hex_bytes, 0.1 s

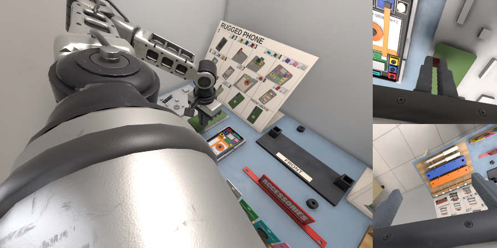R 333 -13 -256, 0 100 0, -40 0 92, 110. L 64 450 400, 6 100 5, -66 0 75, 9. Base. Head 66 49. Camera 508, 0 76 65, 100 0 0

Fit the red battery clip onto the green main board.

8008008008008008000007CF6CF82480383A835ED4800800800800800
